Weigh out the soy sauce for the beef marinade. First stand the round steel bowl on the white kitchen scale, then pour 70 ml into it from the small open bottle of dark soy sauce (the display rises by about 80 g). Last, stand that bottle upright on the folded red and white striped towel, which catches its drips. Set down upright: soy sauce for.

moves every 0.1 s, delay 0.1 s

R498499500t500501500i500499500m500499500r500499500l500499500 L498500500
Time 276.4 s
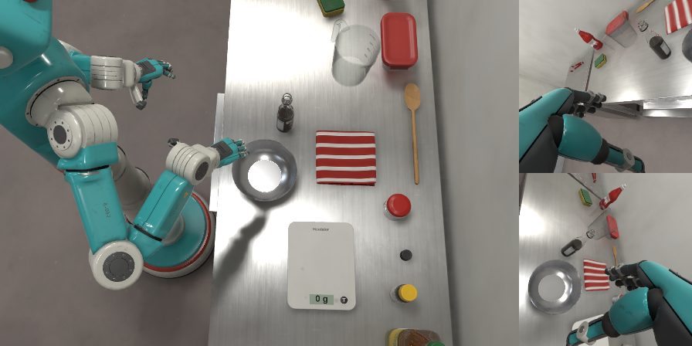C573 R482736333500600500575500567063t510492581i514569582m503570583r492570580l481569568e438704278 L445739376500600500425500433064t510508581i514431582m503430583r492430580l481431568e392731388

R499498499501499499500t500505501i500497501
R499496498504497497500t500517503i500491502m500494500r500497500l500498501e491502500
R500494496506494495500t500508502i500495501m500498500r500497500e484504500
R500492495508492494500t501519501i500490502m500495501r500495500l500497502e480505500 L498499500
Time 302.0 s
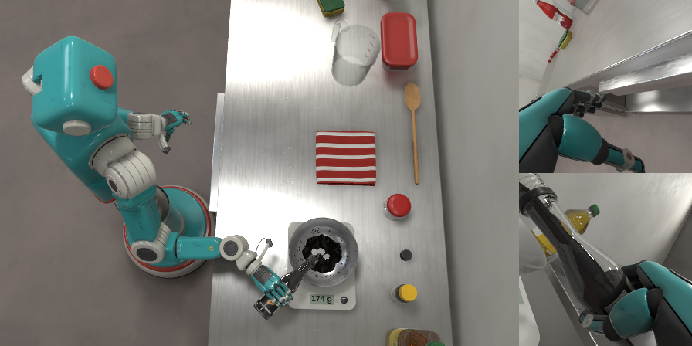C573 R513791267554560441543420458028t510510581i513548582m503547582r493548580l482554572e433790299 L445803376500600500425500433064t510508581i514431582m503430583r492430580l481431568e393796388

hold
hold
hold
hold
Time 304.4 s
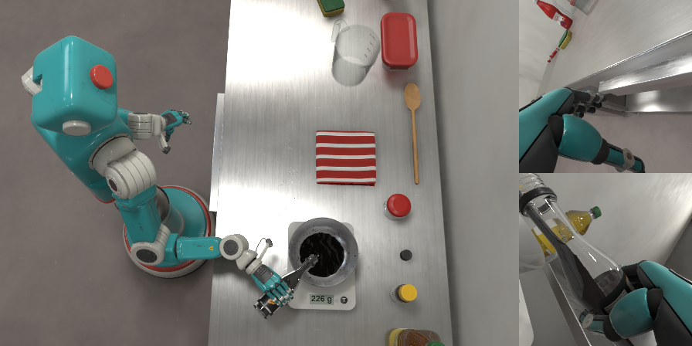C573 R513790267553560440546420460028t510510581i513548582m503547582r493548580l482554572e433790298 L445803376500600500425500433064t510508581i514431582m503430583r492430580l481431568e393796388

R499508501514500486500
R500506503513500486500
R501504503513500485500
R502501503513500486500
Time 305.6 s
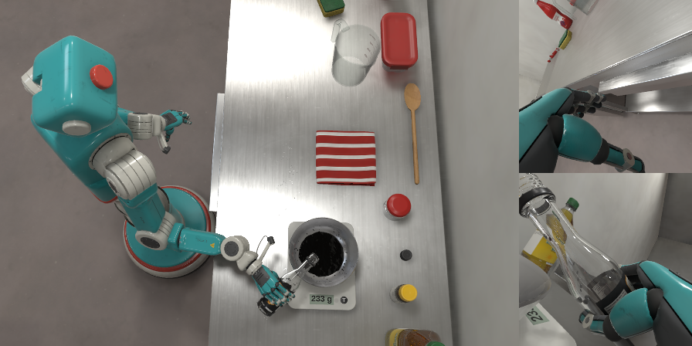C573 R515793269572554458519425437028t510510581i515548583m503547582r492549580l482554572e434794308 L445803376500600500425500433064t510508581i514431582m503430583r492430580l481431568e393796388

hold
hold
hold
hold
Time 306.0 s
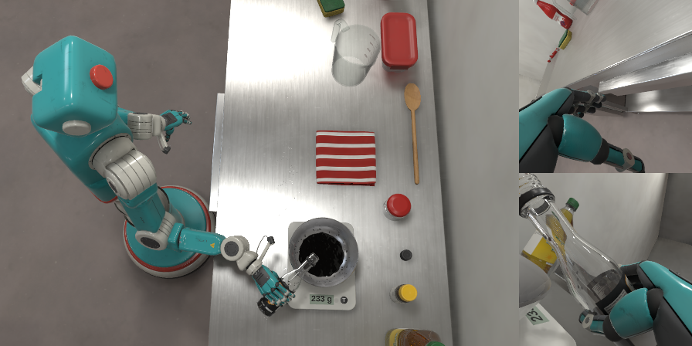C573 R515793268572554457519425437028t510510581i515548583m503547582r492549580l482554572e435794308 L445803377500600500425500433064t510508581i514431582m503430583r492430580l481431568e393796388

hold
hold
hold
hold
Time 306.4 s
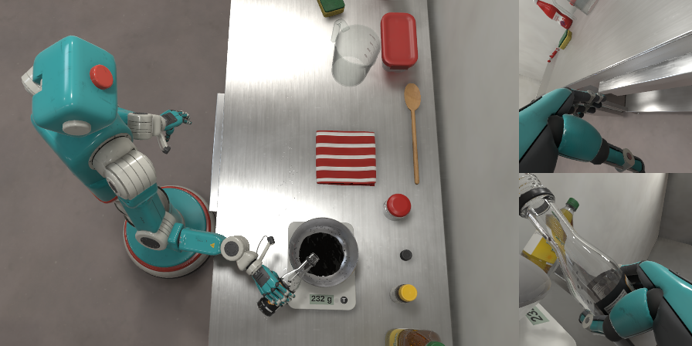C573 R515793268572554457519425437028t510510581i515548583m503547582r492549580l482554572e435794308 L445803377500600500425500433064t510508581i514431582m503430583r492430580l481431568e393796388

hold
hold
hold
hold
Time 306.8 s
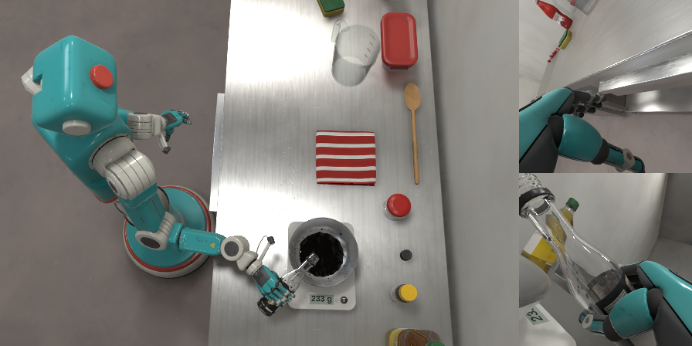C573 R515793268572554457519425437028t510510581i515548583m503547582r492549580l482554572e435794308 L445803377500600500425500433064t510508581i514431582m503430583r492430580l481431568e393796388

hold
hold
hold
hold
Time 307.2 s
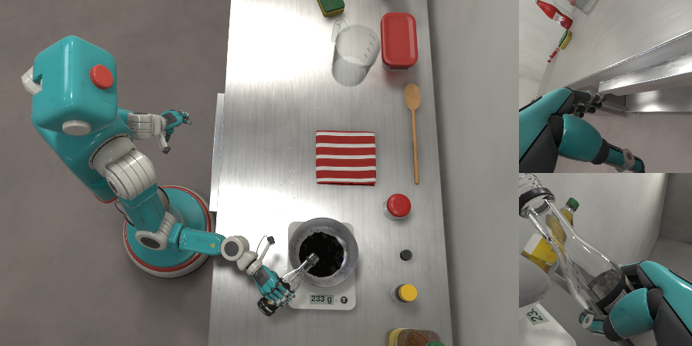C573 R515793268572554457519425437028t510510581i515548583m503547582r492549580l482554572e435794308 L445803377500600500425500433064t510508581i514431582m503430583r492430580l481431568e393796388

Ri499490498l499498501
hold
hold
Rr500496499l500499500
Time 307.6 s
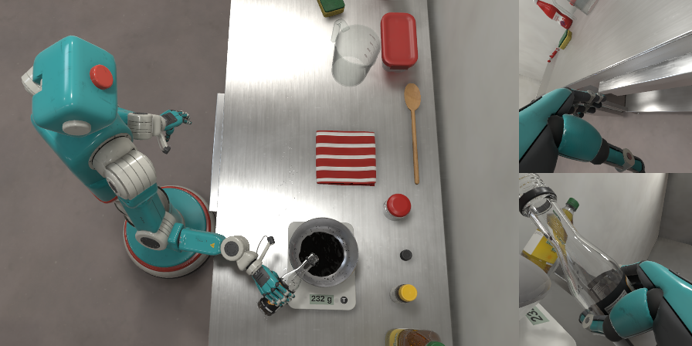C573 R515793268572554457519425437028t510510581i514548583m503547582r492548580l481554572e435794308 L445803377500600500425500433064t510508581i514431582m503430583r492430580l481431568e393796388

hold
hold
hold
hold
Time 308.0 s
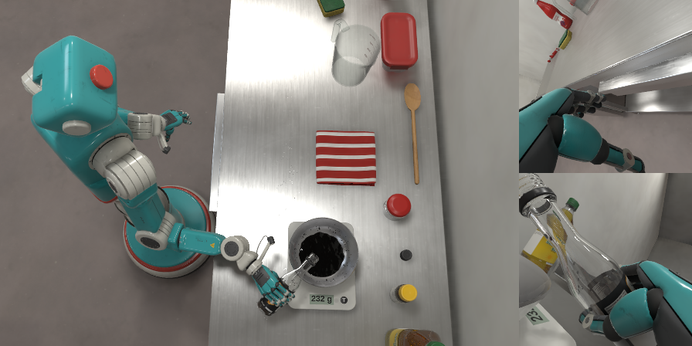C573 R515793268572554457519425437028t510510581i514548583m503547582r492548580l482554572e435794308 L445803377500600500425500433064t510508581i514431582m503430583r492430580l481431568e393796388

hold
hold
hold
R499496500503500497500
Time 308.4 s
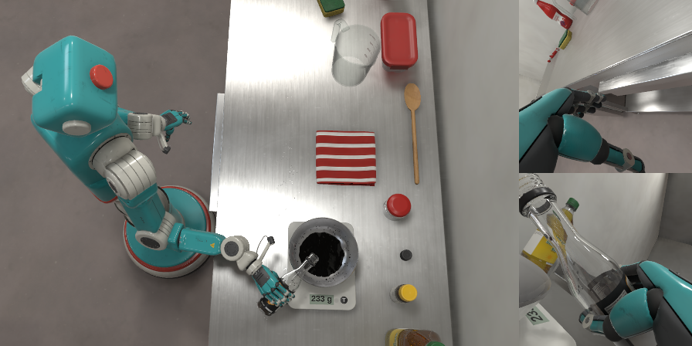C573 R515793268572554457519425437028t510510581i514548583m503547582r492548580l482554572e435794308 L445803377500600500425500433064t510508581i514431582m503430583r492430580l481431568e393796388

R498493500506500493500
R498490500509500490500
R498488501511500488500l501499500e502500501
R500485505513498487500
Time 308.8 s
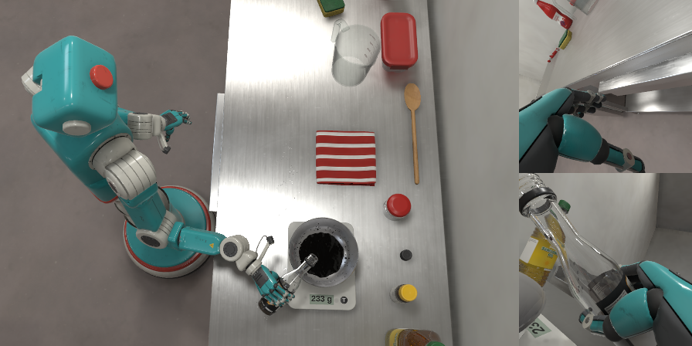C573 R515791269578550463511430430028t510510581i514548583m503547582r492548580l482554572e435794309 L445803377500600500425500433064t510508581i514431582m503430583r492430580l481431568e393796388

R503483511514496487500
R507479522515494489500
R511477533514491491500
R514475541513489493500
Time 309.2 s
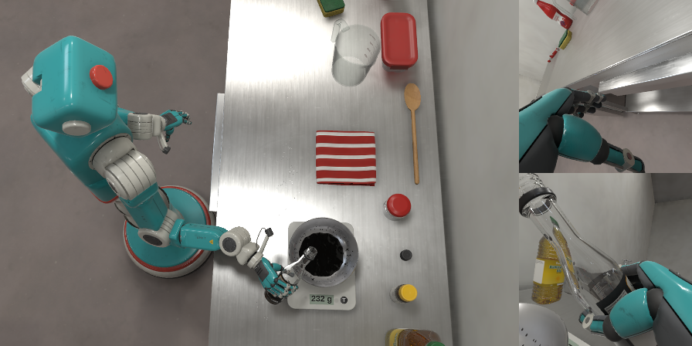C573 R518783276588542477505444417028t510510581i514548583m503547582r492549580l482554572e436795309 L445803376500600500425500433064t510508581i514431582m503430583r492430580l481431568e393796388

R516475545512487494500e516498502
R517475547512487495500e519497503
R517477547512487495500
R517480547512486495500
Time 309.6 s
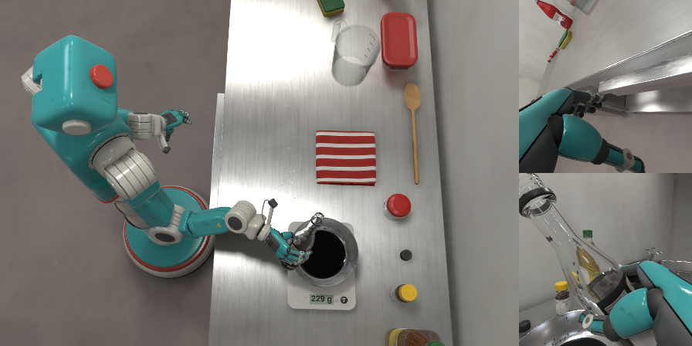C573 R526773295593536500516459410028t510510581i514548583m503547582r492549580l482554572e442794311 L445803377500600500425500433064t510508581i514431582m503430583r492430580l481431568e393796388

R517484548512486495500
R518490549512486495500
R518496549513486495500e516497520
R518503550513485495500e512498521
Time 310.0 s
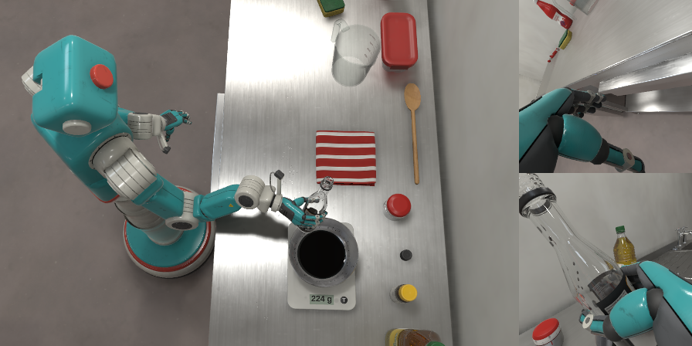C573 R535768316593527525532473409028t510510581i514548583m503547582r492549580l482554572e451793318 L445803377500600500425500433064t510508581i514431582m503430583r492430580l481431568e393796388

R518510549513486495500e509498523
R518517548512486494500e508497521
R518522546512487495500e507496520
R517525545512487495500e508494525
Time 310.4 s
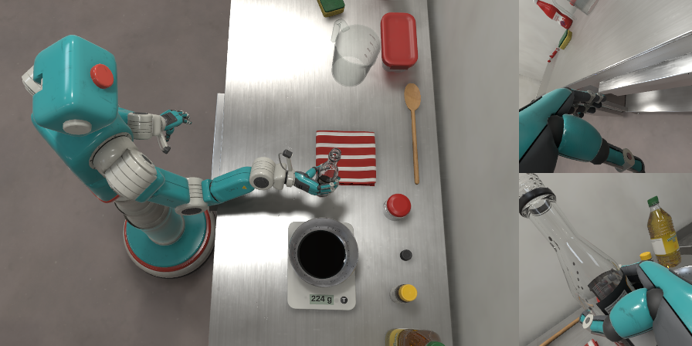C573 R543773336588513547548485414028t510510581i514548583m503547582r492549580l482554572e455792327 L445803377500600500425500433064t510508581i514431582m503430583r492430580l481431568e393796388

R517526543511488495500
R513527537508490496500
R509527529506493498500
R505525520503495499500
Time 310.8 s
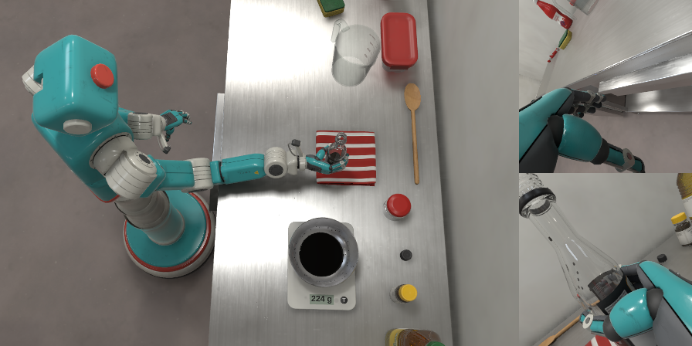C573 R550783353580500560560494420028t510510581i514548583m503547582r492549580l482554572e458789340 L445803377500600500425500433064t510508581i514431582m503430583r492430580l481431568e393796388

R502521513
R499512506
hold
hold
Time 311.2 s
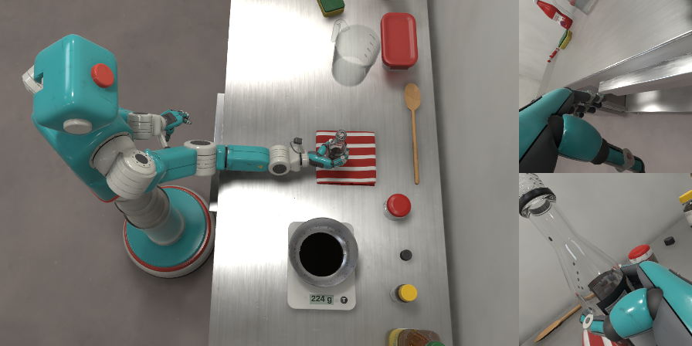C573 R552791358578499563563495422028t510510581i514548583m503547582r492549580l482554572e462783349 L445803377500600500425500433064t510508581i514431582m503430583r492430580l481431568e393796388

hold
hold
hold
R498497499
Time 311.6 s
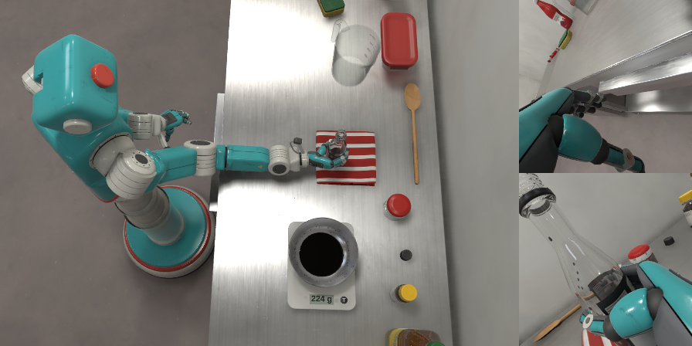C573 R552791358578499563563495422028t510510581i514548583m503547582r492549580l482554572e462783349 L445803377500600500425500433064t510508581i514431582m503430583r492430580l481431568e393796388

Rt502522496m500492497l499498500
R498497499
hold
hold
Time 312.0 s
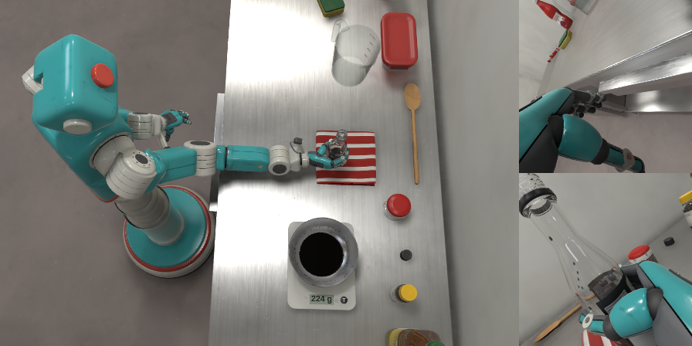C573 R552790358578499563563495422028t510510582i514548583m502547582r492548580l481554572e462783349 L445803377500600500425500433064t510508581i514431582m503430583r492430580l481431568e393796388

hold
R497499499t501522495i500489498l501498500
R497501499
R498503500501500500500
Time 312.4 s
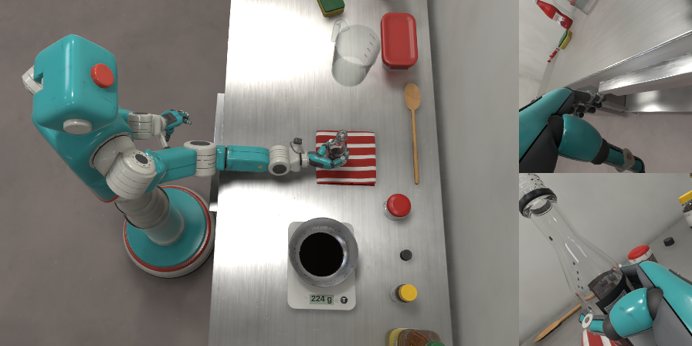C573 R552791358578499563563495422028t510510582i514548583m502547582r492548580l482553572e462783349 L445803377500600500425500433064t510508581i514431582m503430583r492430580l481431568e393796388

R498504500
R498504499
R498503499
R498498500t499521495
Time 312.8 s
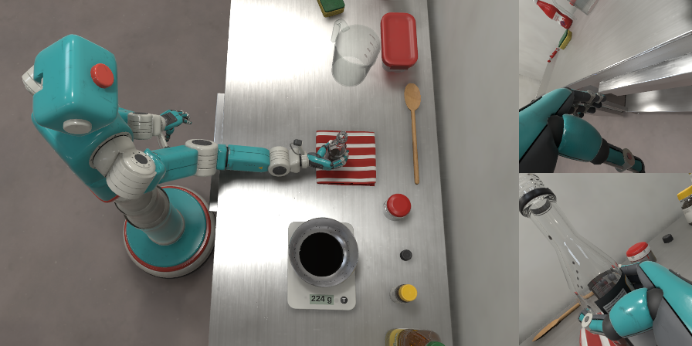C573 R552793358578498563563495422028t512510582i514548583m502547582r492548580l482553571e462782349 L445803377500600500425500433064t510508581i514431582m503430583r492430580l481431568e393796388

R497497499
hold
hold
hold
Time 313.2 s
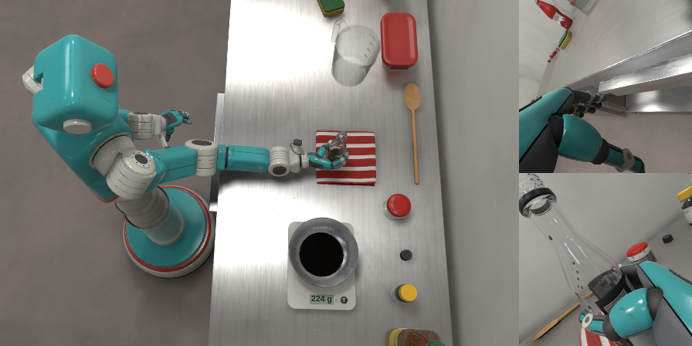C573 R552792358578498563563496422028t511510581i514548583m502547582r492548580l482553572e462782349 L445803377500600500425500433064t510508581i514431582m503430583r492430580l481431568e393796388

hold
Rt499518496i500491498m500493497r500497500
Rt499508499i500496499m500497499r500499500l500499500
Rt500499500i500501500m500501500r500501500l500501500
